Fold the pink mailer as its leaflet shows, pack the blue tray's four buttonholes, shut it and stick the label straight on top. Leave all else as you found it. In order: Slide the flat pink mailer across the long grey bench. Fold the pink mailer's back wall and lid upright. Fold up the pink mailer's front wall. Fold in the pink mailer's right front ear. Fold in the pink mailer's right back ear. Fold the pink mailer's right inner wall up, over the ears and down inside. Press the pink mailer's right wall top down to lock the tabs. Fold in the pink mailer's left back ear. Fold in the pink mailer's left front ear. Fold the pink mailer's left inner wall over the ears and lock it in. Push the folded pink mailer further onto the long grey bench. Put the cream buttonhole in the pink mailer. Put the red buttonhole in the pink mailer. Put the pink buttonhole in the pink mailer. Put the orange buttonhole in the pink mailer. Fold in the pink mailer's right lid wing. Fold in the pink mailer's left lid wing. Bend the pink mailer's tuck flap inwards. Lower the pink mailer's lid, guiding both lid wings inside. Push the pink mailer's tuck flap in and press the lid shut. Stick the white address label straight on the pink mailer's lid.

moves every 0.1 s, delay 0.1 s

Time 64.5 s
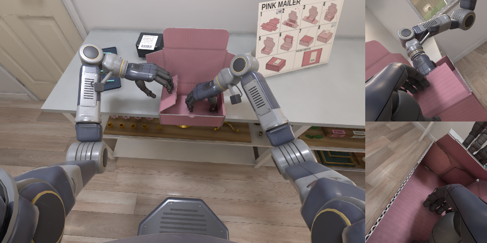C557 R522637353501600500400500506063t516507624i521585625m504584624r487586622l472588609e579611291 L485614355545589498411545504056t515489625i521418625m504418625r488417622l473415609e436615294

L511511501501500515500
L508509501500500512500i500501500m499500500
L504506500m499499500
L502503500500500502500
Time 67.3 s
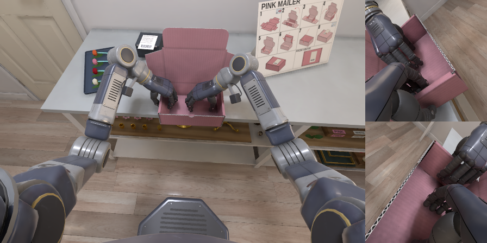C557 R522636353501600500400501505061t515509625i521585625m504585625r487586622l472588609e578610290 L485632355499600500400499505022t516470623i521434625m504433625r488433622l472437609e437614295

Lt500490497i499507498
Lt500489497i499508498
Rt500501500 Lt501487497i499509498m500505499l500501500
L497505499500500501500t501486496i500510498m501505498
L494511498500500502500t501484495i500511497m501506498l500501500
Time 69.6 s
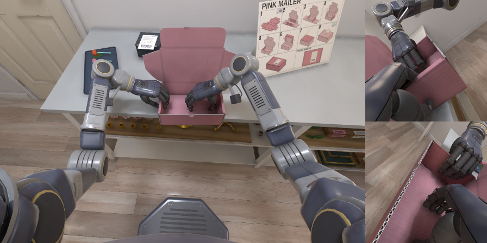C558 R522636353501600501400501506060t513510624i521584625m504585625r487586622l472588609e578610290 L482633354538593498408538506004t516461621i520442624m504442623r488438620l472439609e436618288

Rt503498500 Li500515494l501504499
L501500500500499502500
Rt504497500 L503501499501499509500t502476489r500501500l500504499
L504502499501499514500
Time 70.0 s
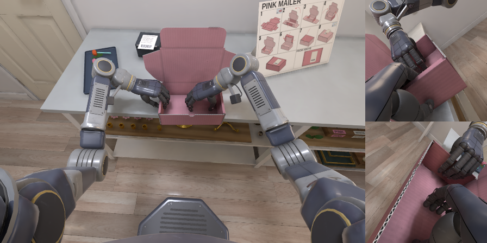C558 R522636353501600500400501506061t515509624i521585625m504585625r487586622l472588609e578610290 L482633354532595498406532506003t516460621i521441624m504441624r488440620l473439609e436618289

Rt500499500i500501501m500501501 L505504499500499516500
Rt499500500 L505505499500499515500
Rt499501500 L505506499501500512500
L504507499501500511500
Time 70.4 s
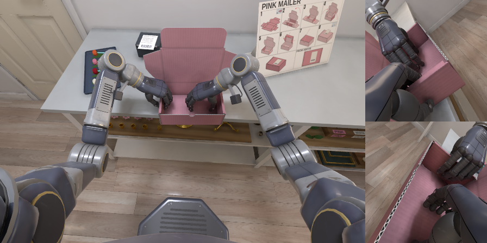C557 R522636353500600500400500506063t516507624i521585626m504585625r487586622l472588609e578611290 L482633354511599500401511505003t516460621i522442624m504441623r488440620l473441608e436616292

L504508499500500511500
L504509499500500508500m500505498r500501500l500501500
Lt503475488i499516494l500499501
Ri500502499
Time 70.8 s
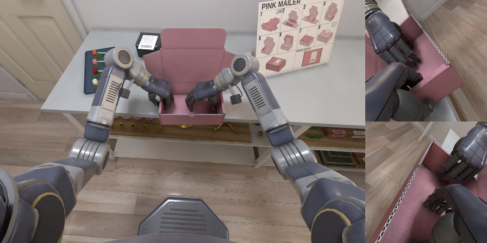C557 R522636353500600500400500506062t515508624i521585626m504585625r487586622l472588609e578611290 L482634355498600501400498505003t516461621i522442624m504442623r488441620l473442608e437615294

hold
Lt502478490i498514494r500501500l500501500
Ri501500500 L501507499499501500500t501489496i499506498m500502500l500501500
Ri500499500 L500505499499501499500t499500500i500499500m500499500r500499500l500499500
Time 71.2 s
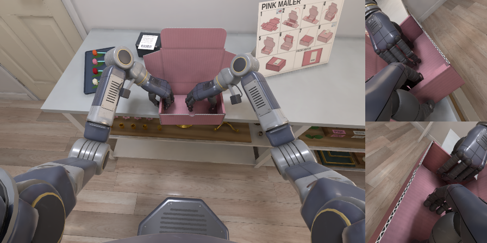C557 R522636353500600500400500506063t515508624i521586625m504585625r487586622l472588609e578611290 L483633355499600501400499505004t517461621i522443624m504442623r488442620l473442609e437615294

L499504499499500499500t500501500i500498500m500498500r500497500l500497500
L499501499t500502500i500497500m500497500r500496500l500496500
Rt499500500 L499492499t500503500i500497500m500496500r500495500l500496500
L499483499t499513501i500489501m500490501r500490501l499488500
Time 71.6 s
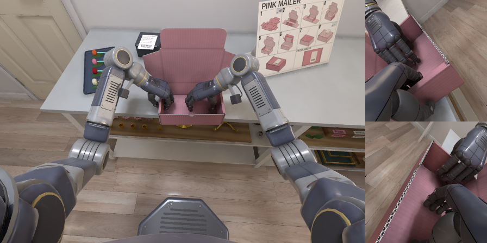C558 R522636352500600500400500506062t516508624i521586625m504585625r487586622l472588609e578611289 L482634354500600500400500505009t517464622i522439624m504439623r488438620l473438609e437615293

L499477500t499518502i499484501m500485502r500488501l499485501
L500473500t499515502i499487501r500488501l500487500
Rt499501500 L500471500t499509501m500493501l500492500
L500471501e494485514
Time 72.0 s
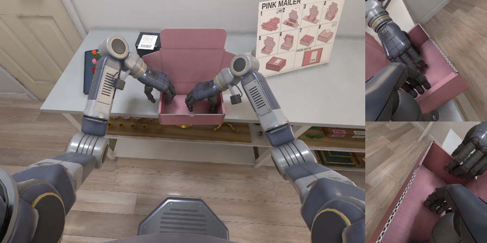C558 R522636352500600500400500506062t515508624i521586625m504585625r487586622l472588609e578611289 L482623354500600500400500505042t515481624i522424625m504425625r488425621l473423609e436612297

L496476501e487485511
L489483499m500499500e483487507
Rm499501500 L485491499e482491502
L485497499e482493498
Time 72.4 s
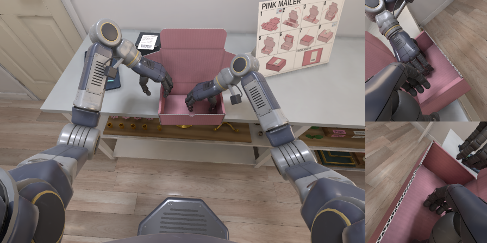C558 R522636352500600500400500506062t515508624i521586625m504585625r487586622l472588609e578611289 L479614354500600500400500505045t515483624i522423626m504423625r488423621l472420609e431606301

Rm499501501 L489501499e487496498
hold
L500500499
hold
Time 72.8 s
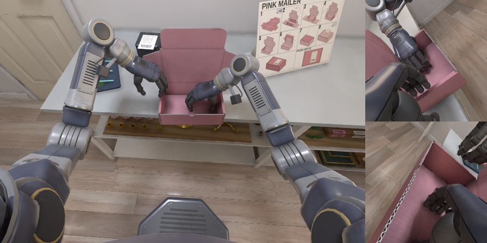C558 R522636352500600500400500505062t515509624i521586625m504585625r487586622l472588609e578611289 L475614354500600500400500505045t515483624i522423626m504423625r488423621l472420609e426604301

hold
Rt501500500
hold
Rm500502500 L500499498
hold
Rm500502501
Rt500499500m500502501
hold
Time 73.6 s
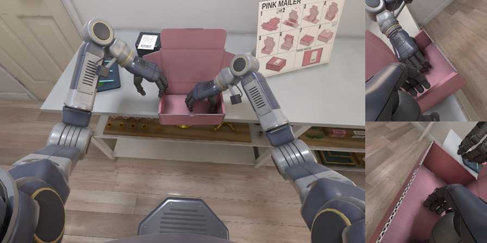C558 R522636352500600500400500505062t515509624i521586625m504585625r487586622l472588609e578611289 L475614354500600500400500505045t515483624i522423626m504423625r488423621l472420609e426604300

L500501499
L500505498500497500500
L500508497500495500500
L500510497
L500511499
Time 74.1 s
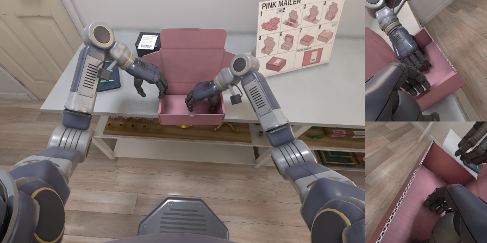C558 R522636352500600500400500506062t515508624i521586625m504585625r487586622l472588609e578611289 L475616354500600500400500501045t515483624i522423626m504423625r488423621l472420609e426606299

L500512499
L499515499i499499500
L499519500
L498521500
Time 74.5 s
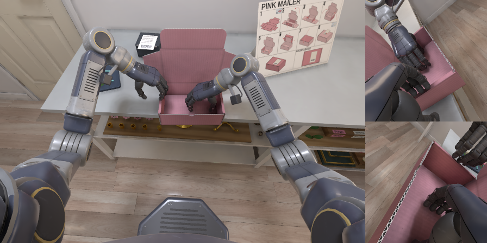C557 R522636353500600501400500506063t515508624i521586625m504586625r487586622l472588609e578611290 L475618354502600501400502501045t515483624i521424625m504423625r488423621l472420609e426608298

L498521500i499497502m500499502
Lm500498502
Rm501501500
Li499496502
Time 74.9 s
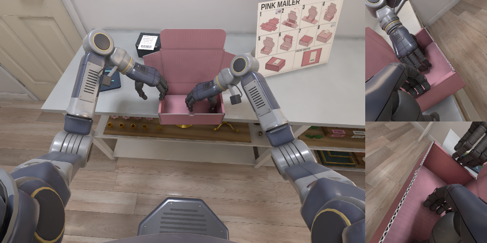C557 R522636353500600501400500506063t515508624i521586625m503586625r487586622l472588609e578611291 L476619355504600501400504501044t515483624i521425624m504424624r488423621l472420609e426609298

Li499495502m500497502
hold
R500497500499500500500 L498517500i500498502m500499502r499503500l500504500
R501484500499502501500t500501500m501500501 L498506500t501491500i500503501m500501501
R501468500500505502500 L499495498499499505500t501480496i499509499m500505499r500503500
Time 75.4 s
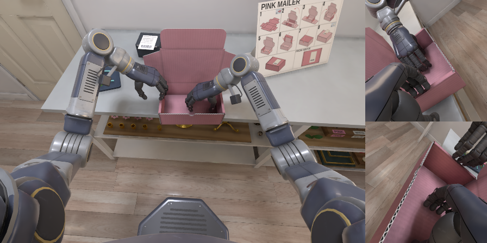C557 R522636353500600500400500506063t515508624i521586625m504587625r487586622l472588609e578611291 L475618354505600501400505501045t515483624i521424625m504423625r488423622l472421610e426609298

R502457499501507503500m500499500 L502485492500496503500t502471492i499516497m500509498e494495501
R503452495501508504500 L506479482502493500500t499505501i500499500m500502500e489498494
R506453488501509505500m499499499 L510486470502488497500e493512481
R509461479501511505500 L513496462502485495500
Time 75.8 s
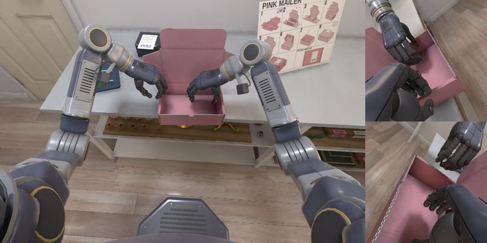C558 R523620351495600501401495516062t515509624i521586625m505586626r487586622l472588609e580608291 L476613350502600501400502495015t516462620i520435624m504429624r488426622l472424609e424608296

R514479467501512505500 L514500461502484494500t500507501
R517494456502512505500 L514501461501484494500
R518500451502512505500 L514501461501484494500
R518504451501513505500 L514502462502484494500
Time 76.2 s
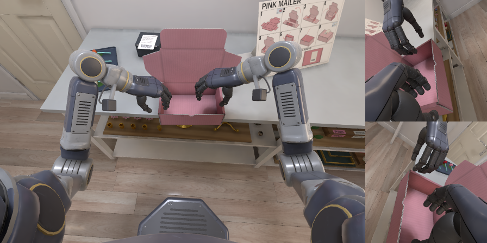C558 R528609339488599505406487532062t515509624i521586625m504585625r487586622l472588609e583615281 L482612334510599505405511472038t515479624i521426625m504427625r488426622l472424609e427620281

R517511454501514505500 L512509466502485494500
R513519461502514505500 L510517473502485494500
R507530476502513504500 L507528484502486494500
R501537489502512503500 L504535492502488495500
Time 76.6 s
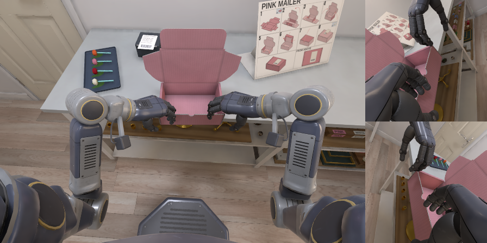C557 R534613320482598512417478551062t515509624i521586625m504585625r487586622l472588609e573628256 L488616320518598511416521450038t515480624i521426625m504427625r488426622l472424609e440630257

R498536495502509503500 L503535496502491497500
R498527500501507502500 L501527501502493499500
R499514512 L500515513
R499505523500502499500 L500504525500500500500
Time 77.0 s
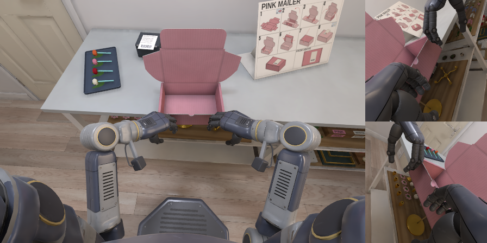C557 R534627318479596518426472562062t515509624i521586625m504585625r487586622l472588609e552631237 L489630319521596517426527439038t515480624i521426625m504427625r488426622l472424609e461629233

R499501531500502500500 L500500534500502500500
R499500534500502500500 L500500537500502500500
R500499535501502500500 L500499537500502499500
R500499534501502500500e528494527 L500499537501502499500
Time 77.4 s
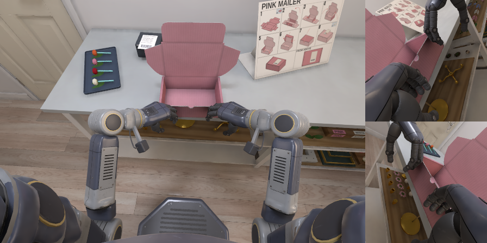C557 R534628330480596517428473564062t515509624i521586625m504585625r487586622l473588609e563631245 L489631333521596517424527440038t515480624i521426625m504427625r488426622l472424610e447631248

R500499533501502500500 L500499537501502500500
R500499531501502500500 L500499534
R499499526 L499499529501501499500
R502496518500502500500 L497496520500500499500
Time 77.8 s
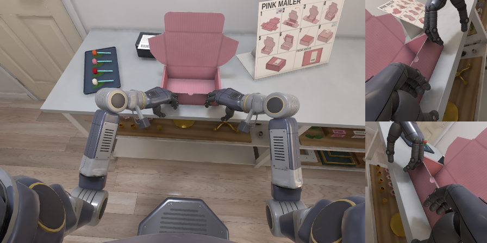C558 R534628345481596518430473566062t515509624i521586625m504585625r487586622l473588609e573628257 L489631349521596516423527442038t515480624i521426625m504427625r488426622l472424610e436628265

R509486504 L490486506500496501500
R516475492500500500500 L481475495499492502500
R522467485500500499500 L474467490498489503500
R527465484499500498500 L470465490497487503500
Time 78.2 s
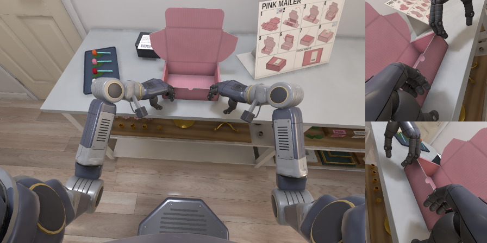C558 R538623348481596518430474567062t515509624i521586625m504585625r487586622l473588609e577625262 L485625353520597516426526438038t515480624i521426625m504427625r488426622l472424610e433626270

R532467485498501498500 L467470493497485503500
R536472485498503499500 L464478498497484504500
R540479485498504499500 L463487502497484505500e485492508
R539485486498504498500 L464493504497484504500e484492505
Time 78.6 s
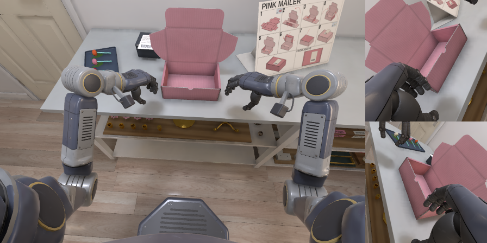C558 R552609342484597517432476569062t515509624i521586625m504585625r487586622l473588609e585622266 L470613351511598516440520422038t515480624i521426625m504427625r488426622l472424610e429623274

R533490489498503498500 L464496506497483504500
R524493492499502499500 L464497507497483504500
R512496495 L464498507497483504500
R503499498 L464497507497483504500
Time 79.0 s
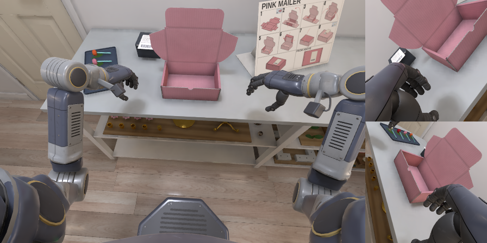C558 R566604337486598516435479573062t515509624i521586625m504585625r487586622l473588609e590619265 L454611353502599513461513409038t515480624i521426625m504427625r488426622l472424610e423620276

L464497507497484504500
L464497506497484505500
L464498506498483505500
L464497507498483504500
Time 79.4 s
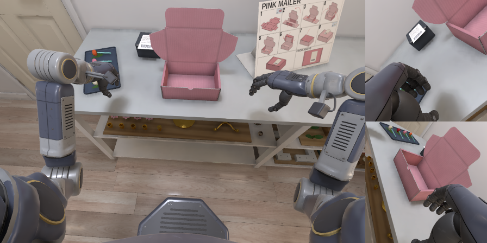C558 R567604337486598516435479573062t515509624i521586625m504585625r487586622l473588609e590619265 L438610356493599507484506401038t515480624i521426625m504427625r488426622l472424610e420618279

L464497507497483504500
L464497507497483504500e489489508
L464497507498484504500e489489507
L466502506498485504500e492492505
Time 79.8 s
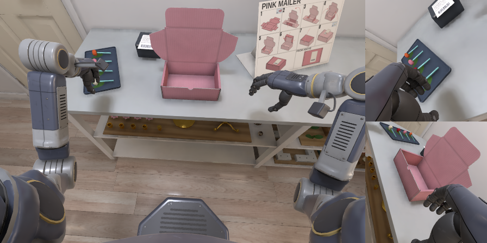C558 R567604337486598516435479573062t515509624i521586625m504585625r487586622l473588609e590619265 L422609360486599501510502401038t515480624i521426625m504427625r488426622l472424610e416614282

L473515505498487504500
L482526504499491503500
L492530501
L498525499
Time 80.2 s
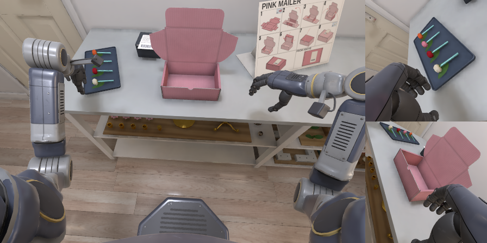C558 R567604337486598516435479573062t515509624i521586625m504585625r487586622l473588609e590619265 L410615362482598495529500404038t515480624i521426625m504427625r488426622l472424610e415614281

L500513499
L500503499
L500499499500500500500
hold
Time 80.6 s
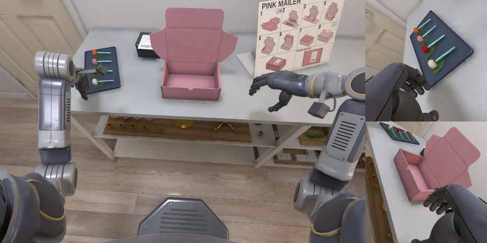C558 R567604337486598516435479573062t515509624i521586625m504585625r487586622l473588609e590619265 L409622362482598494529500404038t515480624i521426625m504427625r488426622l472424610e418617278

hold
hold
hold
R501499499
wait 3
B505500500
B517499499
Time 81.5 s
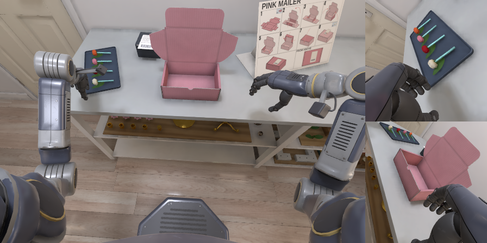C558 R567604337486598516435479573062t515509624i521586625m504585625r487586622l473588609e590619265 L409622362482598494529500404038t515480624i521426625m504427625r488426622l472424610e417617278

B531499498
R501502504499500500500 B541499498
B546499498
B544498498
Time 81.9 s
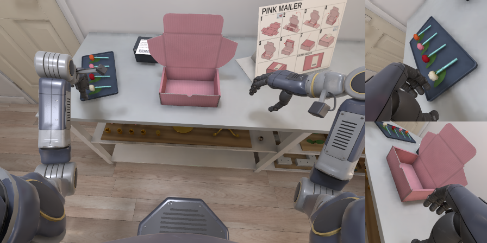C557 R567603337487598516435479573062t515509624i521586625m504585625r487586622l473588609e590619266 L409621363482598495529500404038t515480624i521426625m504427625r488426622l472424610e417617279

B537499498
R500498495 B525499499
hold
hold
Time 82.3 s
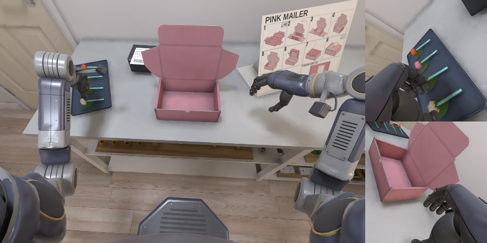C558 R567604336486598515435480573062t515509624i521586625m504585625r487586622l473588609e590619264 L409622361482598494529500404038t515480624i521426625m504427625r488426622l472424610e417617276

hold
hold
hold
L501501502
